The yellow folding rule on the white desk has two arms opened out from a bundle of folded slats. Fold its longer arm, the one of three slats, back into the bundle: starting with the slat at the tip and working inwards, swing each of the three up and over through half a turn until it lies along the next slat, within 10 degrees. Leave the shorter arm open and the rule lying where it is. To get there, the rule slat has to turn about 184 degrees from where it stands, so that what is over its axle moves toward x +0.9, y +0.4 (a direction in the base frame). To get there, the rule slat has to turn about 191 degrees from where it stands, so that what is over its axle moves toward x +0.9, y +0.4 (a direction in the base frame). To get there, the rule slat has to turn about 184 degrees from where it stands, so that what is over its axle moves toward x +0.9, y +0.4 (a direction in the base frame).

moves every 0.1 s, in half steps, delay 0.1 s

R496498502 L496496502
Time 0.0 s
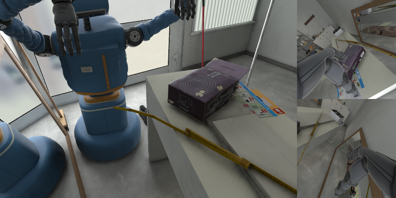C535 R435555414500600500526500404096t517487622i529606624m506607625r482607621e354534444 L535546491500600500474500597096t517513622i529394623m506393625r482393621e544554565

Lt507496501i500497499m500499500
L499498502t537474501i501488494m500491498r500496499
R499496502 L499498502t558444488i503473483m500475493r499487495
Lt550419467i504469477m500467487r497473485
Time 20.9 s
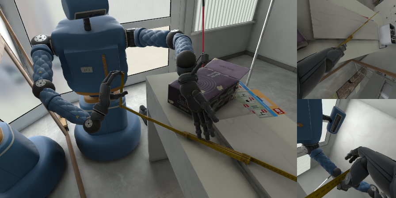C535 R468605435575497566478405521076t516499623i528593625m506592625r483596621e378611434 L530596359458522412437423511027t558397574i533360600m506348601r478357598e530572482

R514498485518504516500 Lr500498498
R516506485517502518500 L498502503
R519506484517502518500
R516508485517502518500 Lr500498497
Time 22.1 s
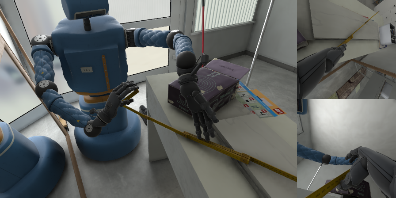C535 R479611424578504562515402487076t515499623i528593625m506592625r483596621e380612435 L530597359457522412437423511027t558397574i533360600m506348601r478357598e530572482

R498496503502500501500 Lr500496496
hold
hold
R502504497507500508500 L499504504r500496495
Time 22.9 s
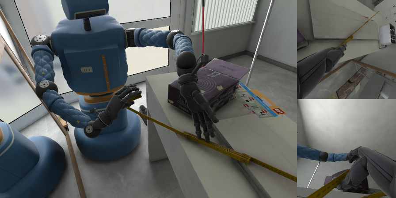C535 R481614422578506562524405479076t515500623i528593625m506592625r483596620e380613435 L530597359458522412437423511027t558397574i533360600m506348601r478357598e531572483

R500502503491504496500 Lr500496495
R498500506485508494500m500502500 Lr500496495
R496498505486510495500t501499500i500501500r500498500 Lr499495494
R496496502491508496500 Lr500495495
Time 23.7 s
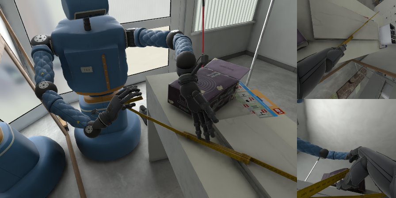C535 R481616422583509556520403486077t517500624i528594625m506594625r483594621e379614435 L530597359458522412437423511027t558397574i533360600m506348601r478357599e530572482

Lr499494493
R498494503 Lr499494493
hold
Lr499495493
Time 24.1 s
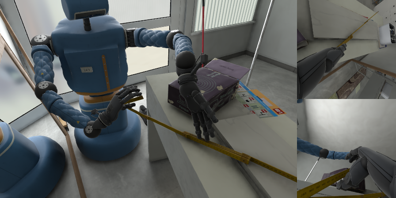C535 R481616422582509556520403486077t517500624i528594625m506594625r483594621e379614435 L530596359458522412437423511027t558397574i533360600m506348601r478354595e530572482

L500502503r499495493
R496496499
R486496495 Lr500496495
R476496489 Li500500499r500496494
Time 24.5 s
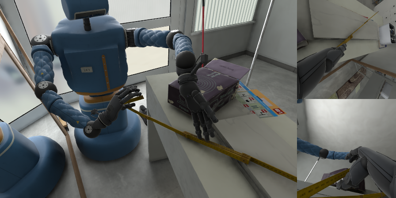C535 R481616421582509556520403486077t517500624i528594625m506594625r483594621e379614435 L530596359457522412437423511027t558397574i533360600m506348601r478353595e530572482

R468494483
R465496486498500499500 Li500500499r500497495
R461510506496496499500 Li501496495r500498497
R458524523494492498500
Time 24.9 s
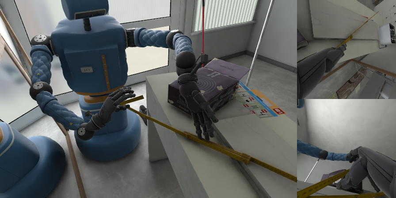C535 R474616418582509556519403487077t517500624i528594625m506594625r483594621e374613433 L530596359458522412437423511026t558397574i533362603m506348601r478354594e530572482

R456530529494492498500
R457528530494492498500 Lr500498497
R462528534492492497500 Lr500498498
R464530538491490498500
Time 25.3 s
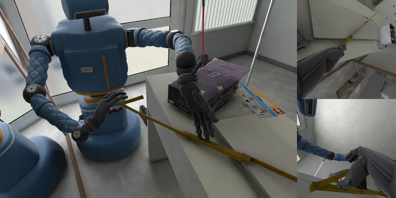C535 R465623425579511560519402493077t517500624i528594625m506594625r483594621e366616433 L530596359458523412437423511026t558397574i533361601m506348601r478354595e530572482

R464530538493490500500
R477528538494492498500 Lr500499498
R507518538
R531508538e528506506 Lr500499499
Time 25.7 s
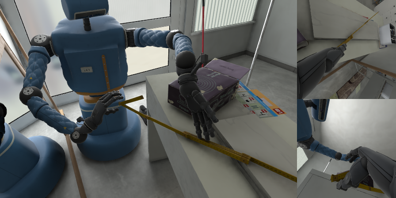C535 R460630433576513564518402499078t517499624i528594625m506594625r483594621e361619433 L530596359458523412437423511026t558397574i533361601m506348601r478355596e530572482

R536502535 Lr500499499
R528500526
R512500514
Lr500499499
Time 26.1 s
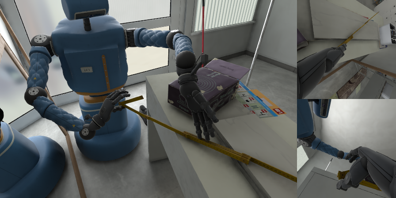C535 R467631439575513565518402499078t517499624i528594625m506594625r483594621e365620434 L530597359458523412437423510027t558397574i533361601m506348601r478355596e530572482

hold
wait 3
R500498500 Lr500500499
hold
hold
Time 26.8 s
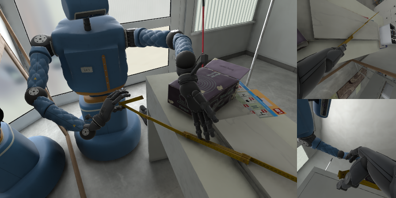C535 R467631439575513564518402499078t517499624i528594625m506594625r483594621e366620434 L530597359458523412437423510027t558397574i533360601m506348601r478355597e530572482

Lr500500501
hold
Li500497496
R501494498508500506500 Lr500499499
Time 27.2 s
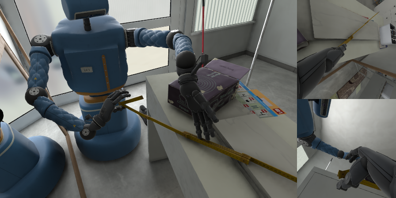C535 R467631439575513564518402499078t517499624i528594625m506594625r483594621e366620434 L530597359458523412437423510027t558397574i533360601m506348601r478356597e530572482

R504492495518498513500 Lr500498498
R505492494522496517500
R505492494522496517500
R503494492524496515500
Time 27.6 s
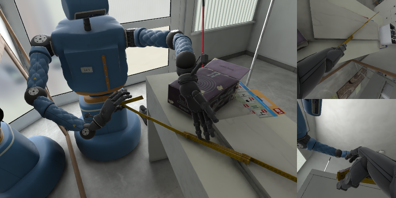C535 R468630438573512567526404489078t517499624i528594625m506594625r483594621e365620434 L530597359458523412437423510027t558397574i533360600m506348601r478356597e530572482

R504498491525494514500 Lr500499498
R504500491526492512500t500501500
R505502494526492512500r500500501
R505502494526494512500
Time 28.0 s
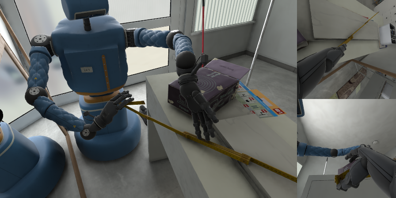C535 R469630436569506572537411473078t517499623i528594625m506594625r483594621e366620434 L530597359458523412437423511027t558397574i533360600m506348601r478357599e530572482

R505502494525496514500
R504504495525498516500 Lr500497495
R504504495523500520500t501502501 Lr500497495
R504502495518502519500 Lr500497494
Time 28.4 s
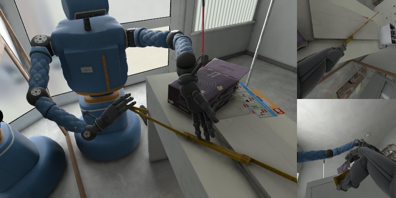C535 R470631435566499575547422458079t516498623i528594625m506594625r483594621e366621435 L530597359458523412437423511027t558397574i533360600m506348601r478357600e530572482

R502502497512502517500 Lr500496493
R501502498504500505500t501503501 Lr500496493
R501498498495500494500 Lr500498495
R501498498493500492500t501503500r500500499 Lr500498495
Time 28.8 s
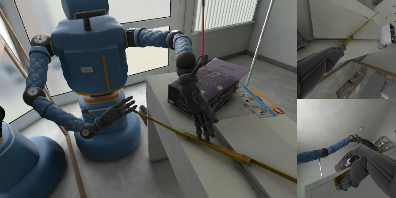C535 R471632433566499575554431451079t516498624i528594625m506594625r483594621e364620434 L530597359458522412437423511027t558397574i533360600m506348601r478356596e530572482

L499498504r500497495
hold
Rt500499500 Lr500497497
Rt500498500 Lr500497498
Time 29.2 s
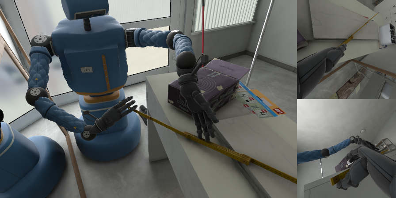C535 R471632433566499575551428453076t517501624i528594625m506594625r483594621e366621435 L530597359458522412437423511027t558397574i533360600m506348601r478356594e530572482

R500496500
R505494496 L499502504r500497499
R512494491 Lr500498499
R515492486497502500500 L499504504
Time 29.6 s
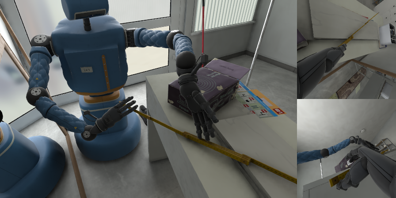C535 R472632432566499575552428453078t517499624i528594625m506594625r483594621e367621435 L530597359458522412437423511027t558397574i533360600m506348601r478356596e530572482

R516492485 Lr500498499
R515494486500500503500 L499504502r500498498
R513494490504500505500 Lr500498498
R508492493508502509500 Lr500497496
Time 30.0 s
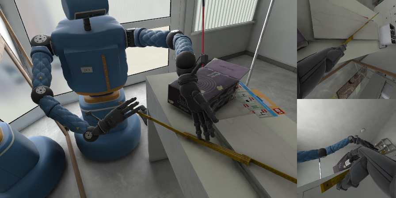C535 R476631429567500575552429453078t517499624i528594625m506594625r483594621e372620436 L530597359458523412436423511027t558397574i533360600m506348601r478357598e530572482

R504490495509502512500 Lr500497497
R500486497509500512500t500501500e493482490
R500480500513500512500r500500501e488478489 Lr500496496
R500476500516500515500t501503500 Lr500496495
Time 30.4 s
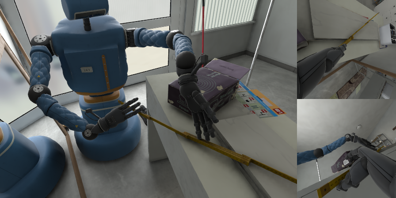C535 R477629428567501574558437448080t516497623i528594625m506594625r483594621e371617434 L530597359458523412436423511027t558397574i533360600m506348601r478357598e530572482

R500474500517500518500
R501472498518500519500t502504500r500499500 L499504504r500499499
R502472497518500519500 Lr500495494
R504474495517500518500 Lr500495493
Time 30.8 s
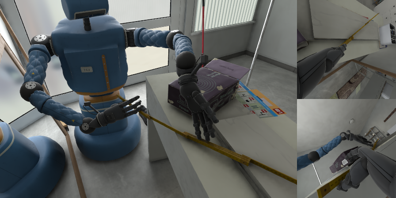C535 R478624427567499574565452441078t516499623i528594625m506594625r483595621e366612431 L530597359458523412436424511027t558397574i533360600m506348601r478357600e530572482

R505474496517500518500r500499500 Lr500495492
R506474495518500519500t501503501
R505474494518502519500 Lr500495492
R505476494517502518500 Li500500499
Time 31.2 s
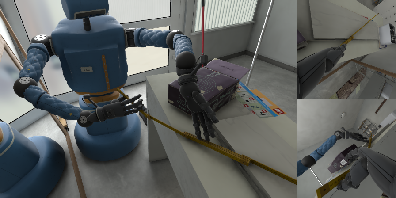C535 R479619426567498574570470436078t517499623i528594625m506594625r483594621e363605428 L530597359458523412436424511027t558397574i533360600m506348601r478357599e530572482

R508476493517500518500 Lr500495492
R509478492518500519500 Li500500499r500495491
R509478492518500519500t502503501 Li501496495r500495491
R510478490517500518500 Lr500495491
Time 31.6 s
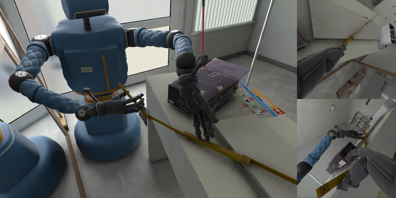C535 R481614424568497574573489433077t517500623i528594625m506594625r483594621e362597427 L530597359458523412436424511026t558397574i533363603m506348601r478357598e530572482

R510478490517500518500 Lr500495490
R510478490518500519500
R511480488518500519500t501502500
R512482487517500518500 Lr500496492
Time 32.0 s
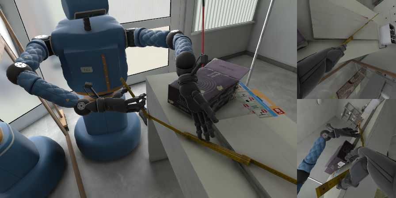C535 R484610421568497574574508433077t517500624i528594625m506594625r483594621e365587426 L530597359458522412436424511026t558397574i533361601m506348601r478356595e530572482

R513482490517502518500
R513482490517502518500t500502500 Lr500496495
R514484488517500518500 Lr500495496
R514484485517500518500r500500499
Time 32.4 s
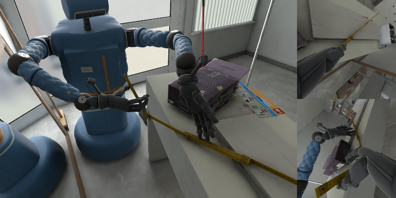C535 R487607418569496573571526435077t517500624i528594625m506594625r483594621e369577428 L530597359457522412436424511026t558397574i533361601m506348601r478356593e530572482

R511486488516500515500 Lr500496497
R510490490513500512500r500501500
R506492495507500508500t501501501
Lr500496497
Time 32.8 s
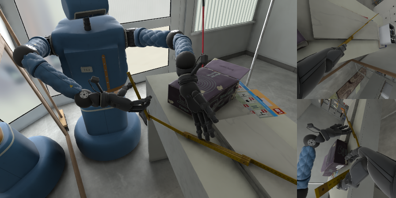C535 R490605415569495572567541438077t517500624i528594625m506594625r483594621e376570430 L530597359458522412436424511027t558397574i533361601m506348601r478356595e530572482

R499498502 Lr500496497
hold
Lr500497497
R502494497501500498500t501502500
R509488492501502496500 Li500497496
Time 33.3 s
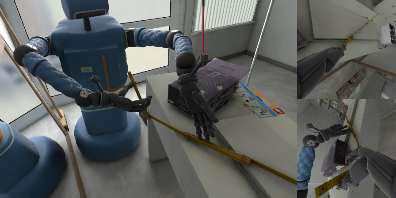C535 R490605415569496572567541438078t517499624i528594625m506594625r483595621e377569431 L530597359458523412436424511027t558397574i533360601m506348601r478356597e530572482

R514484485500504493500
R518480479502506491500t501501500 Lr500496495
R522480474501508488500 Lr500496495
R524482475501508488500 Lr500496495
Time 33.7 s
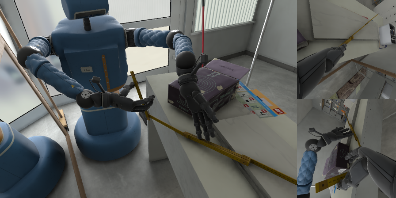C535 R493602411571492570568538437077t517500624i528594625m506594625r483595621e380572431 L530597359458523412436424511027t558397574i533360600m506348601r478356597e530572482

R522484474503508490500
R524486475504510488500t501502500 Lr500496494
R520490477505510486500 Lr500496495
R513492482506508489500 Lr500496495
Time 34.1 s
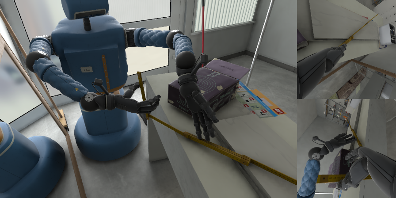C535 R499598405574484566567533433078t517499624i528594625m506594625r483595621e385578433 L530597359458523412436424511027t558397574i533360600m506348601r478356597e530572482

R503496492504506495500 Lr500496495
R494498505501504498500 Lr500495493
R482498501e483510490
R473498492t500501500e480516490 Lr500496495
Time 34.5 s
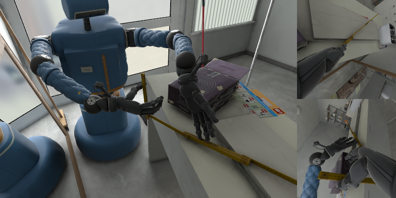C535 R500598403576479562565531431077t518500624i528594625m506594625r483595621e386581433 L530597359458523412436424511027t558397574i533360600m506348601r478356597e530572482

R468500486t499499500e480514490
R468498486e486506492
R464506491490494503500e491498496 Lr500496495
R457512500478486509500 Lr500496494
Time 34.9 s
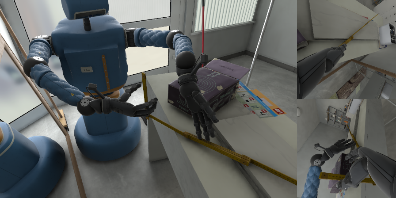C535 R495598400576479562565532431077t517500624i528594625m506594625r483595621e380582430 L530597359458523412436424511027t558397574i533360600m506348601r478355597e530572482

R452512507472484511500 Lr500497495
R453510510470484513500 Lr500497495
R454502511469482514500 Lr500500498
R458494513469482514500 Lr500496493
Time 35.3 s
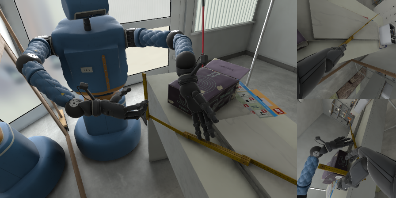C535 R485602400570497572570524433078t517499624i528594625m506594625r483595621e376577429 L530597359458523412436424511027t558397574i533360600m506348601r478356598e530572482

R459488514470482513500 Lr500495492
R462482517470482513500 Lr500495491
R466476519470482513500 Lr500495491
R469470524470482513500 Lr500497494
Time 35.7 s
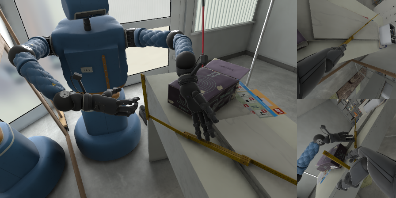C535 R476601403558522578577517438078t517499624i528594625m506594625r483595621e372568430 L530597359458523412436424511027t558397574i533360600m506348601r478356598e530572482

R474468528470482513500 Lr500495491
R477466530469482512500 Lr500496495
R480468530469484512500 Lr500496496
R484468531470484513500
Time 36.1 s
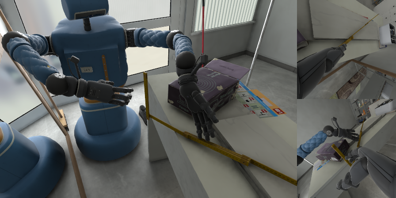C535 R470595409544545578583511446078t517499624i528594625m506594625r483595621e369556433 L530597359458523412436424511027t558397574i533360600m506348601r478356594e530572482

R486472532470482513500 Lr500497497
R489478534470482513500e506472515 Lr500497497
R492482531470484513500e505474516 Lr500497497
R493488530470484513500e514474518 Lr500497497
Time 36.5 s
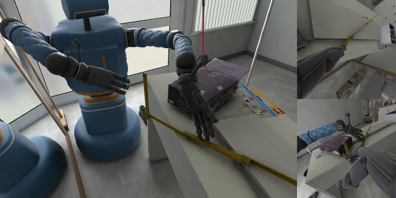C535 R466591415529566569589508455078t517499624i528594625m506594625r483595621e369545438 L530597359458523412436424511027t558397574i533360600m506348601r478356595e530572482

R493494530470482513500e516474522 Lr500495494
R494498528470482513500e514482515 Lr500496495
R496502525470482513500e510488513
R496508522470484513500
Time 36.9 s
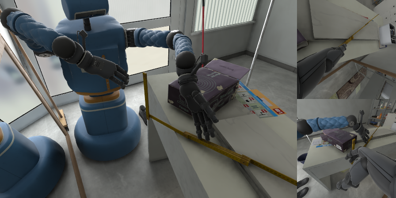C535 R464590421514582555593508465078t517499624i528594625m506594625r483595621e370538443 L530597359458523412436424511027t558397574i533360600m506348601r478355596e530572482

R497510518474486511500 Lr500497498
R496508512480488510500e511498506
R497506508488494506500e505506496 Lr500498498
hold
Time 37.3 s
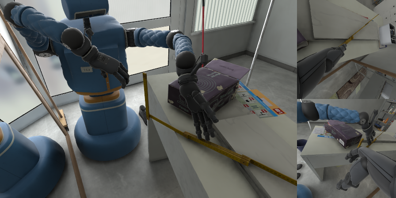C535 R463593424501592539596510474078t517499624i528594625m506594625r483595621e372534447 L530597359458523412436424511027t558397574i533360600m506348601r478355597e530572482

Lr501500500
Lr500496495
hold
Li500500499r500495493
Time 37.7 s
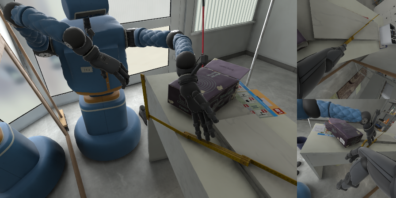C535 R463593424500593537596510474078t517499624i528594625m506594625r483595621e372534447 L530597359458523412436424511027t558397574i533360600m506348601r478357599e530572482

Lr500496494
Rt505503501i500503499m500501500 Li500500499
Rt530519500i502516495m500511500r500503500 Li501496495r500496494
Rt553545488i503530488m500529497r498516498 Lr500496493
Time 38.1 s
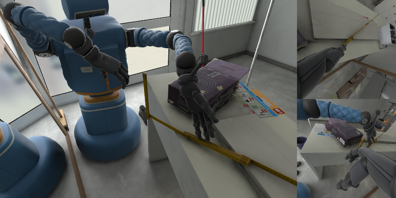C535 R463593424500593537596510474077t518500624i528594625m506594625r483595621e372534447 L530597359458523412436424511026t558397574i533362603m506348601r478356598e530572482

Rt551568469i504537479m500542489r497535488 Lr500496493
Rt518578455i504531478m500543479r496540480 Lr500496492
Rt487562462m500528481r497530481 Lr500496492
Rt479534479i501508492m500512490r498514488 Lr500498494
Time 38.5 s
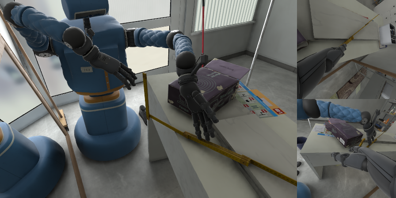C535 R463593424500593537596510474051t580568595i532634605m506638614r480629610e372534447 L530597359458523412436424511026t558397574i533361601m506348601r478356598e530572482

Rm500505495r499506494 Lr500495491
Rt493504498r500502497 Lr500496495
R500498503t498501500i500501499 Lr500496496
R503498502 Lr500497497
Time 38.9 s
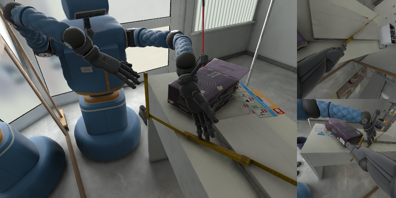C535 R463593424500593537596510474028t560602574i533642597m506652602r478644597e372534447 L530597359458523412436424511026t558397574i533361601m506348601r478356594e530572482

R507496500t499500500 Lr500497498
R512494501t499500500 Li500497496r500497498
R513496500t499501500 Lr500497498
R512498497 Lr500497497
